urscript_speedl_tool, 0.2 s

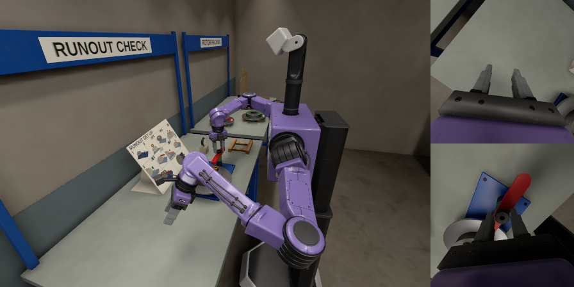R -3 573 1096, 0 100 0, 93 0 37, 36. L -176 514 529, -49 87 -7, -15 -1 99, 44. Base. Camera 1551, -2 43 90, 100 4 0

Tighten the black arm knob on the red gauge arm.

speedl(in_tool([0.000, -0.002, -0.001, 0.01, 0.00, -2.10]), a=5) # right
rq_move(158) # right
speedl(in_tool([0.000, 0.000, 0.000, 0.00, 0.00, 0.00]), a=5) # left
rq_move(136) # left
set_base([0.000, 0.000, 0.00])
